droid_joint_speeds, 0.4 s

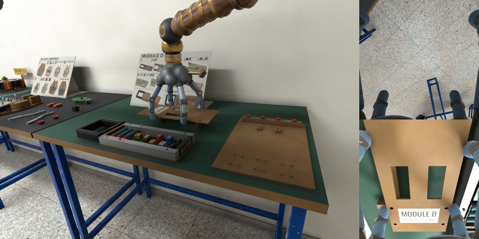R joints 39 72 -108 99 68 -75 -68, 642 -131 60, 1 0 -100, -68 73 -1, 181, tips 0 -106 180, 95 7 181, 9 95 180, -98 -6 180. L joints 31 76 89 92 -76 -92 -33, 249 868 216, 0 0 -100, 0 -100 0, 195, tips 0 110 179, 110 0 179, 0 -110 179, -110 0 179. Torso joints 459. Base. Camera -25 -467 306, 84 41 -35, 42 -91 -6

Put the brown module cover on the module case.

[0.28, -0.03, -0.21, 0.58, -0.23, -0.07, 0.36, 0.15, 0.000, 0.000, 0.000, 0.000, 0.000, 0.000, -0.005, -0.002, -0.001, 0.000, 0.000, 0.000, 0.00, 0.00, 0.00, 0.00, 0.00, 0.00, 0.00, 0.00, 0.000, 0.000, 0.000, 0.000, 0.000, 0.000, 0.000, 0.000, 0.000, 0.000, 0.000, 0.000, -0.001, 0.000, 0.000, 0.000]
